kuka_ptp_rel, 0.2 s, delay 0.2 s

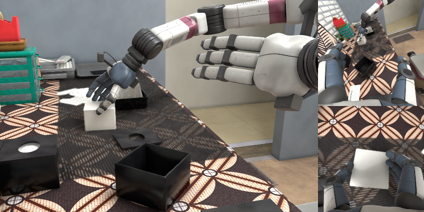R joints 86 45 89 79 -130 -51 134, 768 -324 896, 66 -7 -75, 5 -99 13, 78, tips 0 -52 145, 23 43 147, 0 44 147, -23 50 146. L joints 136 44 19 88 32 -66 -56, 575 207 1082, 6 -96 -28, -91 6 -40, 126, tips 0 76 145, 23 -74 147, 0 -74 147, -23 -74 147. Torso joints 195. Camera 836 661 1196, -24 -92 -31, -97 26 0

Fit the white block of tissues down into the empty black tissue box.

R: PTP_REL {A1 2.10, A2 0.59, A3 0.07, A4 1.13, A5 1.92, A6 -1.44, A7 -1.43}
R: GRIP(62.2)
R: SET_thumb({thumb_x 0.0, thumb_y -2.8, thumb_z -0.1})
R: SET_index({index_x 0.0, index_y 1.6, index_z 0.0})
R: SET_ring({ring_x 0.0, ring_y 1.0, ring_z 0.0})
